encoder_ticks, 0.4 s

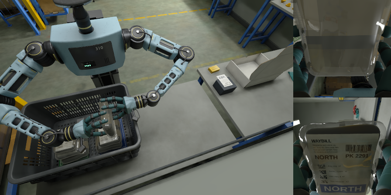R joints 67 53 -82 103 -7 41 -101, 459 -5 400, -1 100 0, 0 0 -100, 112, tips 19 -64 131, 19 66 130, -19 66 130, -19 -63 130. L joints 63 61 -81 119 -8 33 -103, 398 2 400, 0 -100 0, 0 0 100, 111, tips 18 62 131, 19 -65 131, -19 -64 130, -19 63 131. Torso joints 776. Base. Camera 722 80 966, -51 17 -84, 30 95 2
2812,2654,1115,3225,1963,2511,903,112,19,-64,131,19,66,130,-19,66,130,-19,-63,130,2762,2745,1126,3401,1958,2421,880,111,18,62,131,19,-65,131,-19,-64,130,-19,63,131,776,0,0,2048

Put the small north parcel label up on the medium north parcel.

2811,2655,1116,3225,1963,2511,902,97,19,-36,136,19,20,135,-19,21,136,-19,-18,132,2759,2754,1130,3403,1960,2428,876,112,18,65,131,19,-67,131,-19,-67,130,-19,65,131,776,0,0,2048
